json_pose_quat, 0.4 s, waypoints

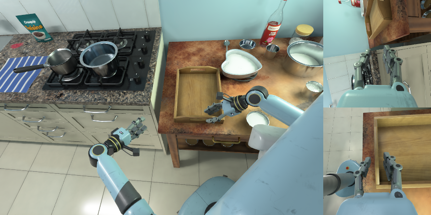R 358 -193 61, 50 49 -71, 70 -71 0, 36. L 513 67 116, 21 -92 -34, -8 33 -94, 34. Camera 118 175 792, 49 -27 -83, -63 -77 -12
{"right": {"position": [0.358, -0.193, 0.061], "rotation": [0.144, -0.856, -0.352, -0.350], "gripper": 0.036}, "left": {"position": [0.513, 0.067, 0.116], "rotation": [0.063, -0.091, 0.814, -0.570], "gripper": 0.034}}

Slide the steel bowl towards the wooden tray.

{"right": {"position": [0.330, -0.224, 0.095], "rotation": [0.139, -0.826, -0.435, -0.330], "gripper": 0.085}}
